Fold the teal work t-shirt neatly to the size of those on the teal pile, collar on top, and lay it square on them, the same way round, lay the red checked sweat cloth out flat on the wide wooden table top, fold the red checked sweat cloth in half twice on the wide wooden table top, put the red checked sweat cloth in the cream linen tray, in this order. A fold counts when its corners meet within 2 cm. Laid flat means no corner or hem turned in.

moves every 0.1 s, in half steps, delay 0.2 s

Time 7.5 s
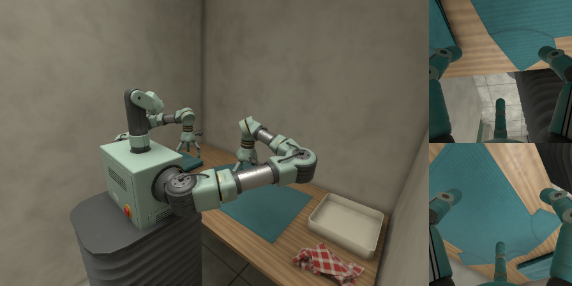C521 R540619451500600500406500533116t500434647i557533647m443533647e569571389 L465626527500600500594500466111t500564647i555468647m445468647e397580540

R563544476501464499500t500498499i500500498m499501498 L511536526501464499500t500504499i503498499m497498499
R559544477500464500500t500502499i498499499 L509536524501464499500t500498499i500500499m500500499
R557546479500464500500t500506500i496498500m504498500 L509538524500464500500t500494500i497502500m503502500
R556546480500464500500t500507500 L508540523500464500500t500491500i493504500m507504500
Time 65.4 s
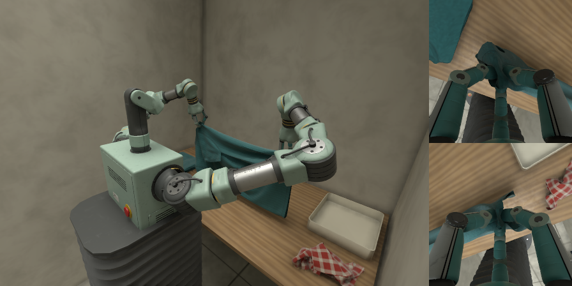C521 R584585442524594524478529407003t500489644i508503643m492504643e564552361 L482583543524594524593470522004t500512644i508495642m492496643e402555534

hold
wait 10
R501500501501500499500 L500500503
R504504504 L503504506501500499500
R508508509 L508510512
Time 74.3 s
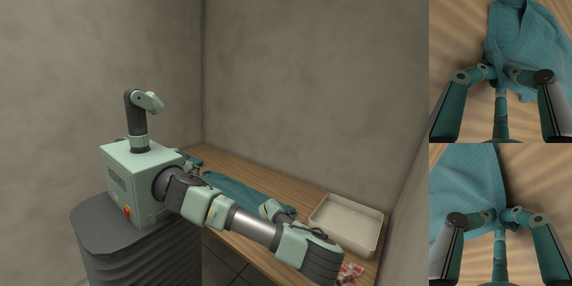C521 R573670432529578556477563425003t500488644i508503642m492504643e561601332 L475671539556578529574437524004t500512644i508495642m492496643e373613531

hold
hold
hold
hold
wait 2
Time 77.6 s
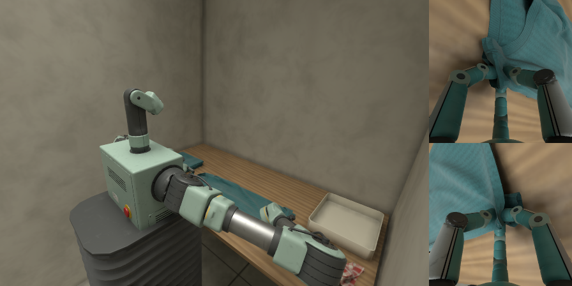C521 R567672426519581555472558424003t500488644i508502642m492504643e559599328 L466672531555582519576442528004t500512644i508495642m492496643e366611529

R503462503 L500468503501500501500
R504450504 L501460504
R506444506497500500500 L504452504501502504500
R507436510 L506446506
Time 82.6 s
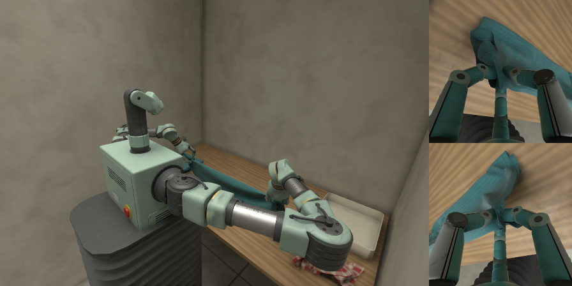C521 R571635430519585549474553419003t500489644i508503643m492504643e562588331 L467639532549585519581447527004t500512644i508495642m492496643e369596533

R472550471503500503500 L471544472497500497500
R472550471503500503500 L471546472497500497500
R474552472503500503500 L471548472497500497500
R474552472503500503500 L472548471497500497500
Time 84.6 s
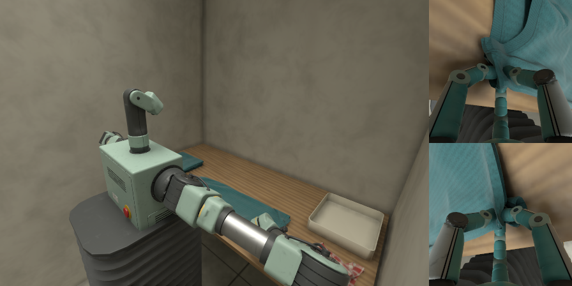C521 R552673411513583555470556423003t500489644i508503643m492504643e551594315 L448673513555582513577444531004t500512644i508495642m492496643e351603522

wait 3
Rt500520488i476488482m525487481
Rt500518489i477489483m523488483 Lt500481488i477514482m524513481
Ri478489484m522488483 Lt500482489i478513484m523512483
Rt500514492i482492488m518491487 Lt500487493i483510490m517509489
Rt500504498i495499497m506498497 Lt500489494i486508492m514507491
Rt500494502i506505503m494504503 Lt500492496i490506494m511505493
Rt500492502i508507503m492506503 Lt500499500i498501500m502500499
Rt500492502i508507503m491506503 Lt500505502i506496503m493495503
Rt500496501i505504502m495503501 Lt500507502i508495503m492494503
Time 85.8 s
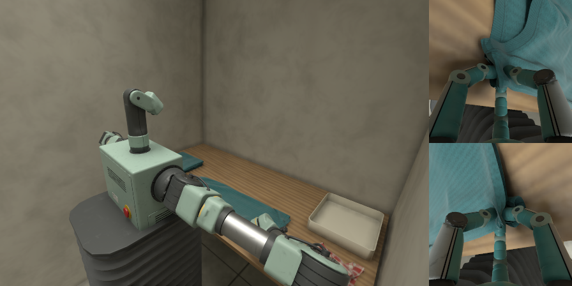C521 R552673411513583555470556423010t500486645i511505644m489506645e551594315 L448673513555582513577444531005t500512644i509495643m492496644e350603522

Rt500500501i502501501m498501501 Lt500507502i508495503m492495503
Rt500498500i502501500m498501500 Lt500504501m495497501
Lt500503500i503498500m496498500
Li502499500m498499500
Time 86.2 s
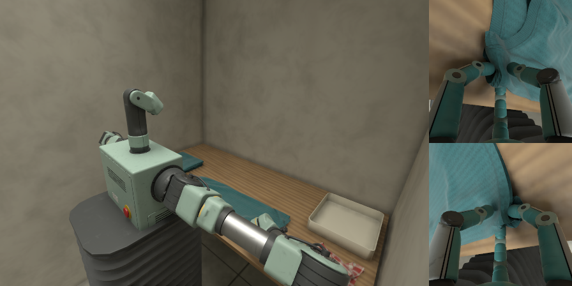C521 R552673411513583555470556423024t500480647i517510647m483510647e551594315 L448673513555582513577444531023t500520647i517490647m484490647e350603522

hold
Rt500497500i503501500m497502500 Lt500502500i502499500m498499500
Lt500503500i503499500m497499500
Ri502501500 Li502499500m498499500
hold
Rt500497500i503502500m498501500 Lt500502500i502499500m498499500
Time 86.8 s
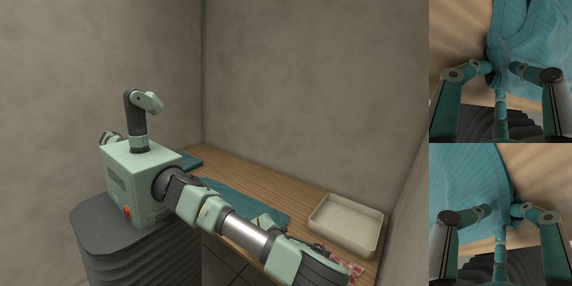C521 R552673411513583555470556423031t500476646i520512646m479512647e551594315 L448673513555582513577444531030t500523647i520488647m480489647e350603522

Rm498501500 Lt500503500i503498500m497498500
Rm498501500
hold
Rt500498500i502501500m497502500 Lt500502500i502499500m498499500
Rt500497500i503502500 Lt500503500i502499500m498498500
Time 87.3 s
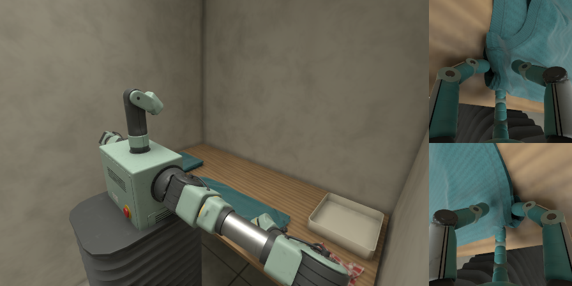C521 R552673411513583555470556423038t500473646i524514646m477513647e551594315 L448673513555582513577444531038t500527647i523487647m476487647e350603522

Li502499500m498499500
Ri501501500
Rt500497500i502501500m498501500 Lt500502500i502499500m498499500
Ri502501500m497501500 Lt500503500i503498500m497498500
Ri502501500
hold
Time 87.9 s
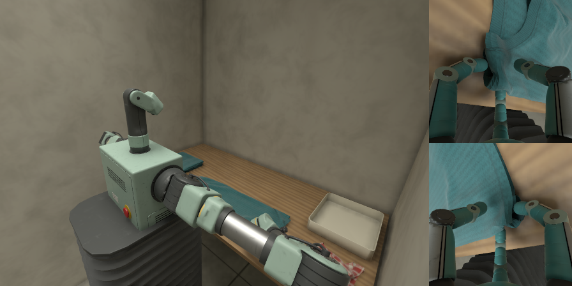C521 R552673411513583555470556423045t500469646i526515646m474515647e551594315 L448673513555582513577444531044t500531647i526485647m474485647e350603522

Rt500499500i501501500m499501500 Lt500501500i501499500
R500496497 L497494500500500503500
R503492494499498501500t500499500i501501500m499501500 L494492503498500504500t500501500i501499500m499500500
R507486490494498503500t500499500 L490484507498502507500
R510478488490498504500t500499500i501500500m499501500 L487480510497502508500t500501500i501500500m499499500
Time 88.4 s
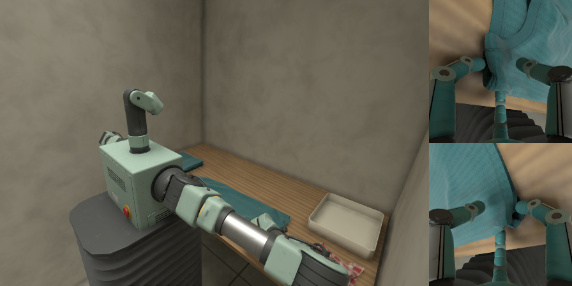C521 R552673411513583555470556423051t500467647i529517647m471517647e551594315 L448673513555582513577444531050t500533647i529483647m471483647e350603522

R513472485486498502500t500499500i501500500 L484472515497504511500i501500500
R517466483484496504500t500499500i502501500m499501500 L484466518494504514500t500501500m499499500
R519460485483494505500t500499500 L485460519494504517500t500501500
R519458485483494505500t500499500 L487458518494504517500t500502500i501499500m498499500
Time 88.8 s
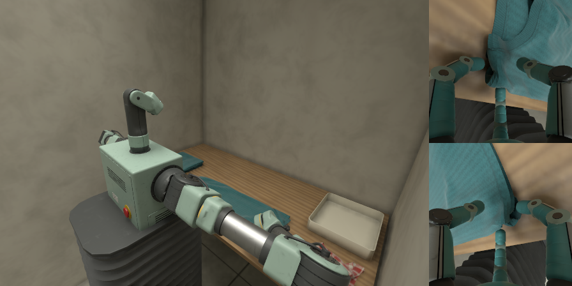C521 R554670409510585551470552420053t500466647i529517647m470517647e551592314 L446670514551585511580448531053t500534647i530483647m470483647e350600522

R516454488483496505500t500499500m499500500 L488454517494504517500t500501500
R517452489483496505500t500498500i501500500 L490452518494506517500t500501500i502499500
R517450492483496505500t500499500 L492450518495506518500
R516448493483494505500t500499500i501501500m499501500 L494448517495506518500t500501500m499500500
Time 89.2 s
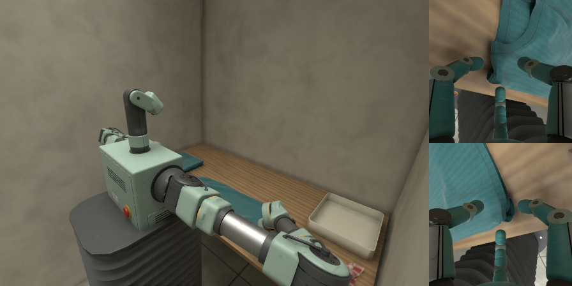C521 R557664406507590543471543415055t500464647i531518647m469518647e550591313 L444664518543590507585457530056t500536647i531482647m469482647e350597522

R513450496483496505500 L497450514494504517500t500501500
R511454497484496504500t500499500i501501500m498501500 L498454513494504514500t500502500i501499500
R508462500487498504500 L498462510494502511500t500501500
R506470500491498503500 L500470508497502508500
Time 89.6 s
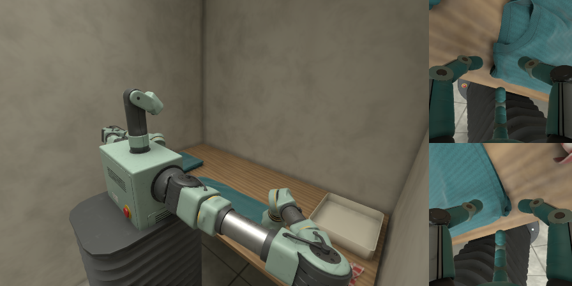C521 R560655405503594534472533410058t500463647i532519647m468518647e552590315 L442656521534594503590467529058t500537647i532482647m468482647e353596524

R503480500 L500480503
hold
hold
hold
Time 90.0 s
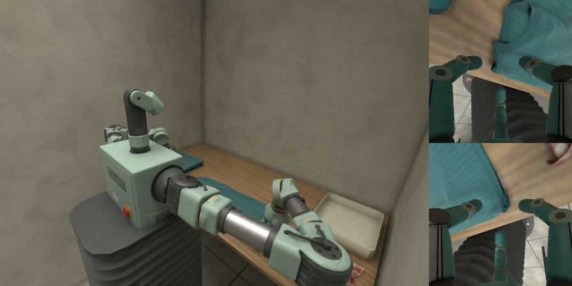C521 R561650405500596528472527408060t500462647i533519647m467519647e554590318 L442650522528596500592473528059t500538647i533481647m468482647e355595526

R494498506500502500500 L508498500501504501500e515496510
R488498511499506501500t500499500i501500500 L518496502501506501500t500501500i501500500m499499500e525504515
R481498521499510501500 L532496502501510501500e542504524
R477498528497514503500t500499500e523500536 L542496504501514501500e550514527
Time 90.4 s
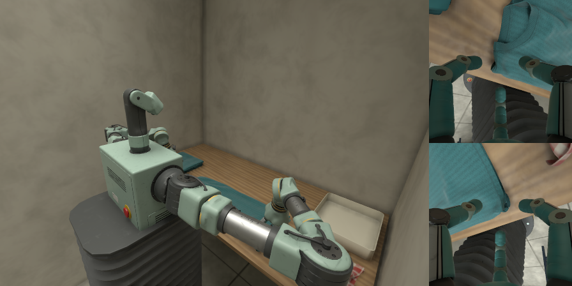C521 R561650405500596528472527408060t500462647i533519647m467519647e554590318 L443650522528596500592473527059t500538647i533481647m468482647e356595527

R472498535497518503500 L552496503503518503500
R468496542497520503500 L562494502503522503500
R459500547497524503500 L574494502504524504500
R455502551497526503500t500499500i501501500m499501500 L582494502504528504500t500501500i501499500m499499500
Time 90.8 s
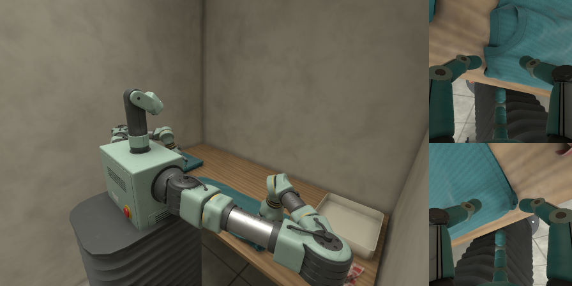C521 R557650410501596527464525410061t500461647i533519647m467519647e557590323 L450650523526596499595474519061t500539647i533481647m467481647e364596531

R449502557496530504500 L592494501506532503500
R445502561496534504500 L596496500506536503500
R442502564494536506500 L600498498507536504500
R440502562494538506500t500499500i501501500m499501500e532510621 L600500498506538506500t500501500m499500500
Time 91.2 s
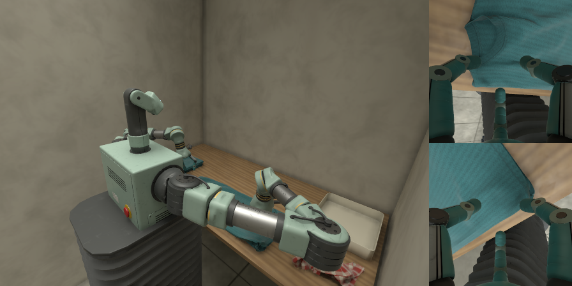C521 R550651419503597524450522417062t500461647i534520647m466520647e563591334 L465649523524597497597476503063t500539647i534480647m466480647e379599536

R440504559494538506500 L599500494506538506500
R441504556496538504500i501500500 L598502493504538504500
R441506554496536504500 L594502491506538503500
R441508551494536506500t500499500i501500500m499500500 L591504491507538504500t500501500i501499500m499499500
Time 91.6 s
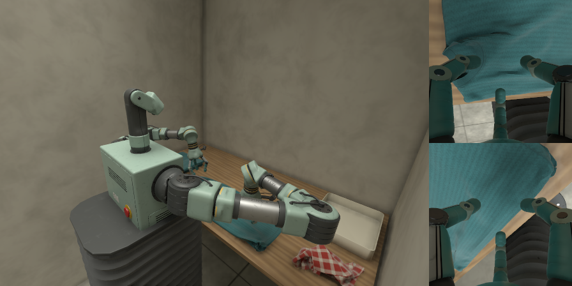C521 R541652430505598520432518429064t500460647i535520647m466520647e570593353 L482650522520598495596480480064t500540647i534480647m466480647e399599539

R442510549494538506500 L589506490507538504500
R442510547494538506500 L588508488507538504500
R442510544496538504500 L585510485507538504500
R442510541496536504500t500499500i501501500m499501500 L582510485506538503500t500501500i501500500m499500500
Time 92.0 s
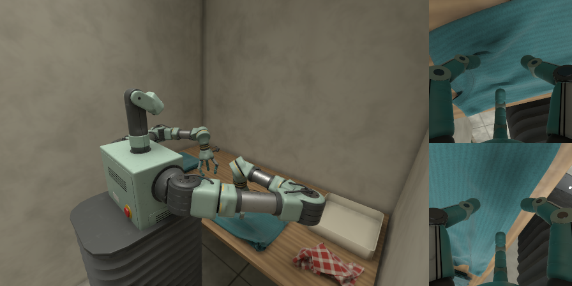C521 R531653439506599515418514445065t500459647i535520647m465520647e571597372 L497651521515599494590484459065t500541647i535480647m465480647e417597539

R442512538494536506500 L580514482504538504500
R442512538496536507500 L578514481504538504500
R441514534496538507500 L577516479507538504500
R443516532496538504500t500499500m499500500 L573518478507538504500i501499500m499499500
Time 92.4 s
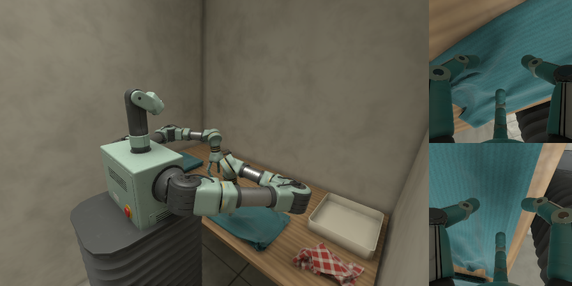C521 R522656446506599511407510463067t500458647i536521647m464521647e569601389 L511654518511599494579487440066t500542647i536480647m464479647e433595535

R444518528496538504500 L571518476507538504500
R444518525494536506500 L567520475507538504500
R444518523494536506500 L566520473506538503500
R444518520494536506500i501501500m499501500 L562522472506536503500t500501500i501500500m499500500
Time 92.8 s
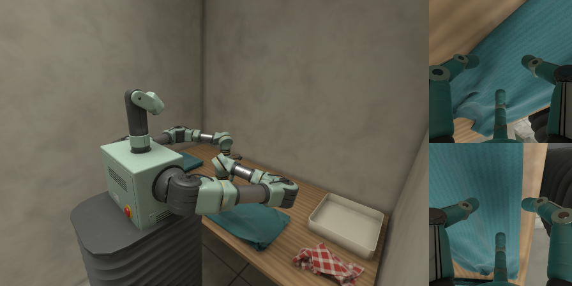C521 R513659451505600507401506485068t500458647i536521647m464521647e565606403 L524657515507600495563492423068t500542647i536479647m464479647e448594528

R447518517496534504500 L557522473504534504500
R451518516496532504500 L550522474504532504500
R456516512496528504500e475520532 L543520476504528504500
R462514509497524503500t500499500i501500500e482506528 L536520477506526503500t500501500i501499500m499499500
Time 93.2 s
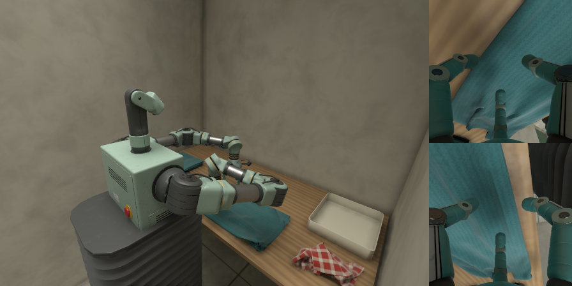C521 R504662455503600503400503505069t500458647i537521647m463521647e559612412 L535661510503600497546496411069t500542647i537479647m463479647e461594519

R467512506497520503500 L529516481504522502500
R473510504499518501500t500499500 L523514484504518502500
R479508504500514503500 L517510486503514500500
R483506502499512501500 L513506488501512501500
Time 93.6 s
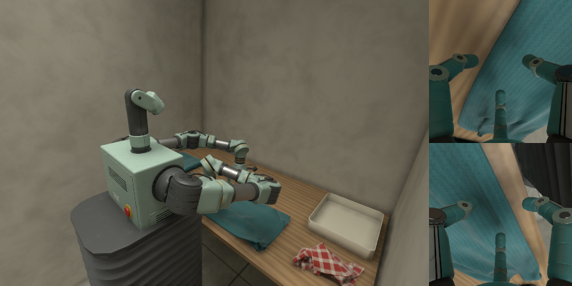C521 R498665457501600500402501519070t500457646i537521647m463522647e555614418 L541665507501600499532499405070t500543647i537478647m462478647e470595511

L506504492
hold
R496498498
hold
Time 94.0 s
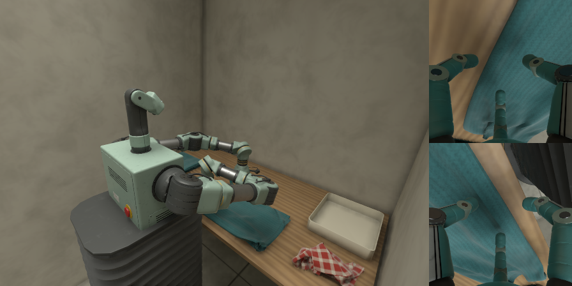C521 R496666457500600500403500525070t500457646i537521647m463522647e553616420 L543666505500600499526500404071t500543647i538478647m462478647e473596507

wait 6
R497500500 L496500498
R499504501 L497504500
R499510501 L497510500
R500516500e504504493 L497516500
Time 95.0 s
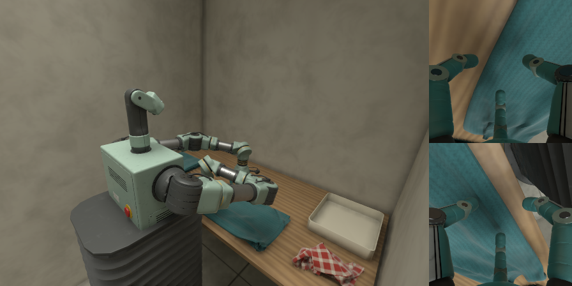C521 R496666457500600500403500525070t500457646i537521647m463522647e553616420 L543667505500600500526500404071t500543647i538478647m462478647e473596507

R500522500e504502493 L497520500
R500526500e504502493 L499524501
R499526501e502508493 L499526501
R500528500e500514492 L499528501
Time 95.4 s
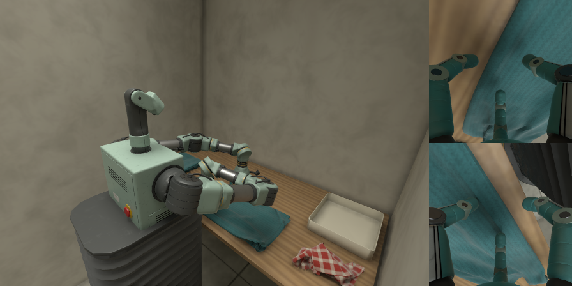C521 R496669458500600500403500525070t500457646i537521647m463522647e553617420 L543669505500600499526500404071t500543647i538478647m462478647e474598506

R499528501 L499528501
R500528500 L499528501
R499526501 L499524501501500499500
R499522501 L497522500
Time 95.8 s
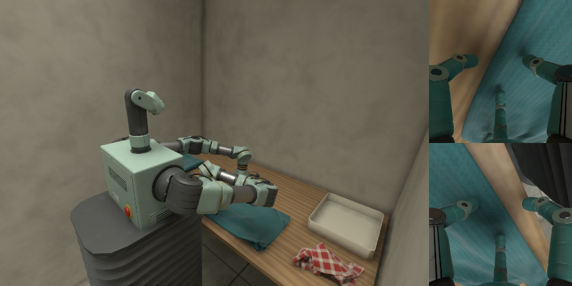C521 R496674458500600500403500525070t500457646i537521647m463522647e553619419 L544674506500600499526500403071t500543647i538478647m462478647e474601504

R499516501 L497516500
R499512499e502502496 L497510500
Re503496497
Rm499501500
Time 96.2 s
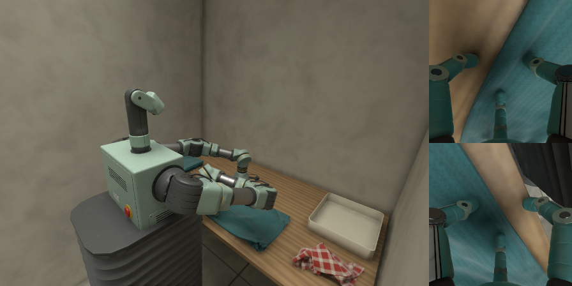C521 R496678458500600500403500525070t500457646i537521647m463521647e552621418 L544678506500600500526500404071t500543647i538478647m462478647e475604503

hold
R499504499499500501500
hold
Rm499501501
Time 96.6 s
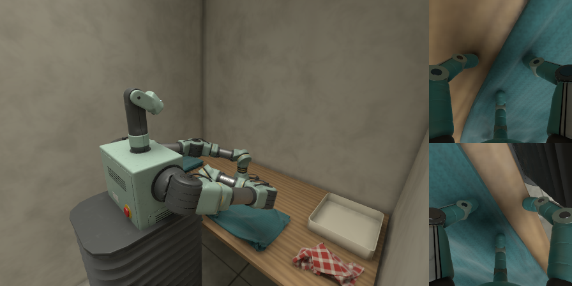C521 R496679458501600500403500525071t500457646i537521647m463522646e553620418 L544678506500600500526500403071t500543646i538478647m462478646e475604502

R500504500t500503500i496498500m503498500 Lt500497500i496502499m504502500
Rt500509499i489494498m510494499 Lt500492499i489506498m511506498
Rt500518496i479488493m521488494 L496506498t500483496i479512494m521512494
R500504500t500527492i470483487m531482487 L494506497t500473492i470517487m531518487
R500502500t500522493i476486489m525485489 L494504497t500476492i474515488m527516488
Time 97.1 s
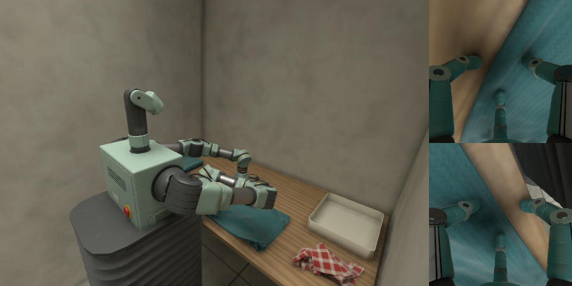C521 R496679458500600500403500525058t500461646i531518645m468519646e553621418 L544679506500600500526500403059t500539646i531482645m467481645e475604502

Rt500510498i490494498m510494497 L494502497t500487497i488507496m513508496
R499496501t500501502i501500503m500500503 L494498494t500497501i499501502m503501502
R499496501t500493504i509506506m492506506 Lt500506504i508495506m494496505
R500498503t500487505i516510508m485509508 L493498496t500513505i515490507m486491507
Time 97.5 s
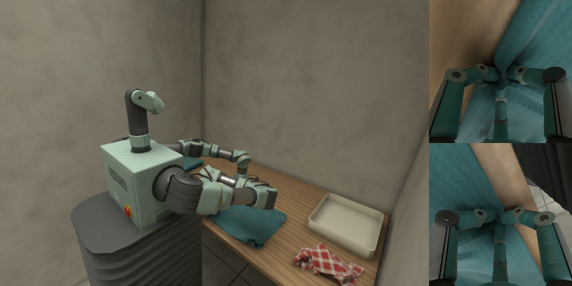C521 R497679459500600500403500525008t500483640i508504638m491505638e553621418 L544680506500600500526500403010t500517640i509496638m489495638e475605503

R501498501i517510507m483510507 Lt500513504i517490506m484490506
R501498501t500461503i510506504m490506504 Lt500541504i510494504m490494504
R501500501t500468502 L493502496t500532503
R503502503t500479500i498499500m500500501 Lt500521501i498501501m499499502
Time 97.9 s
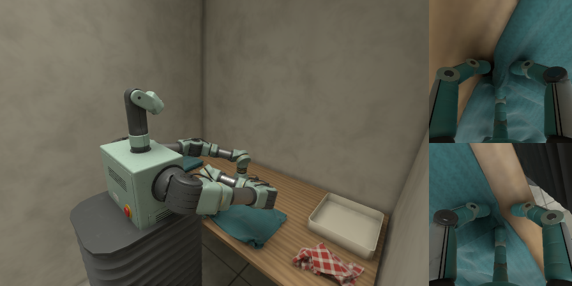C521 R497679459500600500403500525038t500473645i524513646m478513645e553621418 L543679505500600500526500403036t500527644i524486645m479488644e474604504

R504504502t500499499i498499500 L494508494t500503499i498501500
Rt500507500i496498500m502499501 L496506493t500494500i496502500m502501501
R503502500t500512500 Lt500488500
Rt500512500i496498500m503498501 L494506494t500488500i496502500m502502501
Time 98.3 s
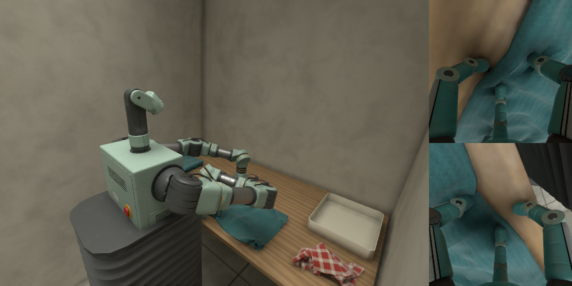C521 R497679460500600500403500525053t500449646i524514646m478513646e553620418 L543679505500600500526500404052t500549646i524486647m478487645e474604504

R501502501t500512500 L493506496t500488500
Rt500512500i496498500m504497500 Lt500489500i496502500m502502501
R503504500t500512500 L493506498t500489500i497502500m502502501
Rt500512500i496498500m504497500 L493506498t500489500i496503500m502502501
